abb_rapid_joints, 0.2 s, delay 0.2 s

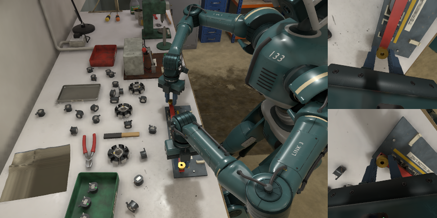R joints 88 46 -106 112 -98 74 -163, 405 -182 856, 0 0 -100, -78 63 0, 27. L joints 73 45 -89 112 76 -85 162, 405 171 857, -1 1 -100, -100 -10 1, 27. Torso joints 388. Base. Camera 504 659 1568, -6 -74 -67, -100 8 -1
T_ROB_R: MoveAbsJ [87.7,46.4,-106.2,112.4,-98.3,74.2,-163.5], vmax, fine, tool0;
T_ROB_R: g_MoveTo 27.0;
T_ROB_L: MoveAbsJ [73.4,45.4,-88.6,111.7,75.6,-85.4,162.4], vmax, fine, tool0;
T_ROB_L: g_MoveTo 27.4;
Set_torso [388.2];
Set_base [0.0,0.0,0.0];

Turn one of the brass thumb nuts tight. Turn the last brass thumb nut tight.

T_ROB_R: MoveAbsJ [87.5,46.2,-105.8,112.1,-98.3,74.9,-157.8], vmax, fine, tool0;
T_ROB_R: g_MoveTo 20.7;
T_ROB_L: MoveAbsJ [73.6,45.2,-88.8,111.6,75.6,-85.3,156.6], vmax, fine, tool0;
T_ROB_L: g_MoveTo 21.0;
Set_base [0.2,-0.1,0.0];
